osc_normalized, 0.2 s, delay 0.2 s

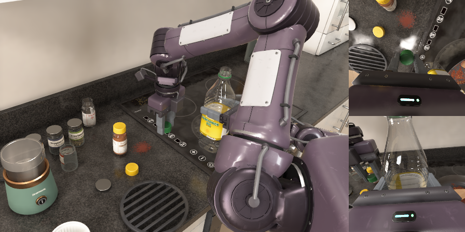R 549 212 1090, 67 73 -14, 74 -68 0, 79. L 491 352 1041, 4 -2 -100, 83 -56 4, 35. Camera -252 350 1600, 82 -2 -57, 3 -100 8

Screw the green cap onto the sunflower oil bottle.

[-0.020, 0.038, 0.000, 0.000, 0.000, 0.000, -0.25, -0.018, -0.056, 0.291, -0.045, -0.007, 0.395, 0.99]
